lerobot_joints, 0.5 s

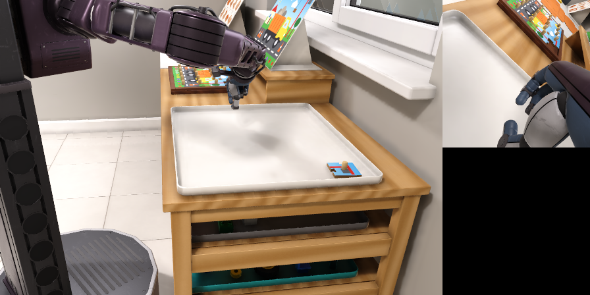R joints 56 86 -73 112 108 -43 -44, 403 -284 805, 3 5 -100, 55 83 6, 12, tips 14 22 91, 14 57 92, 6 36 63, -9 34 56, -18 33 50. Torso joints 555. Base. Camera -319 -987 1161, 63 65 -43, 72 -69 2
{"j1.pos": 56.5, "j2.pos": 85.5, "j3.pos": -72.6, "j4.pos": 112.2, "j5.pos": 108.5, "j6.pos": -43.0, "j7.pos": -43.5, "grip.pos": 15, "thumb_x.pos": 14.1, "thumb_y.pos": 22.1, "thumb_z.pos": 90.7, "index_x.pos": 14.2, "index_y.pos": 56.8, "index_z.pos": 91.7, "middle_x.pos": 5.5, "middle_y.pos": 36.4, "middle_z.pos": 62.6, "ring_x.pos": -8.7, "ring_y.pos": 33.9, "ring_z.pos": 55.6, "little_x.pos": -18.0, "little_y.pos": 32.5, "little_z.pos": 49.9, "t1.pos": 555.4, "forward.pos": 0.0, "left.pos": 0.0, "turn_left.pos": 0.0}

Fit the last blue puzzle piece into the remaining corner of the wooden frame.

{"j1.pos": 52.4, "j2.pos": 97.2, "j3.pos": -74.7, "j4.pos": 103.1, "j5.pos": 117.7, "j6.pos": -34.3, "j7.pos": -44.1, "grip.pos": 15, "thumb_x.pos": 13.8, "thumb_y.pos": 21.7, "thumb_z.pos": 90.6, "index_x.pos": 14.1, "index_y.pos": 57.0, "index_z.pos": 91.2, "middle_x.pos": 5.5, "middle_y.pos": 36.4, "middle_z.pos": 62.7, "ring_x.pos": -8.8, "ring_y.pos": 33.9, "ring_z.pos": 55.1, "little_x.pos": -17.3, "little_y.pos": 32.4, "little_z.pos": 49.8, "t1.pos": 555.4, "forward.pos": 0.1, "left.pos": 0.2, "turn_left.pos": 0.0}
